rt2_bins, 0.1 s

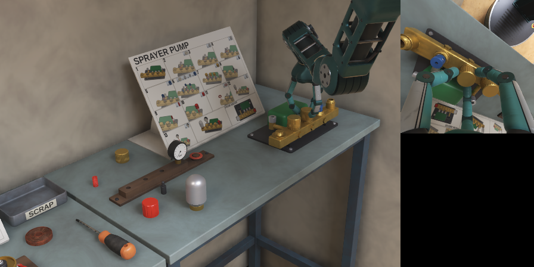R 458 -272 86, -1 1 -100, -10 100 1, 37, tips 0 -28 152, 23 13 152, -24 14 152. Base. Camera -405 896 707, 68 -59 -44, -67 -74 -3

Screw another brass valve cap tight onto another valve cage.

0 128 128 128 128 127 169 195 128 128 127 128 128 127 128 128 127 128 128 128
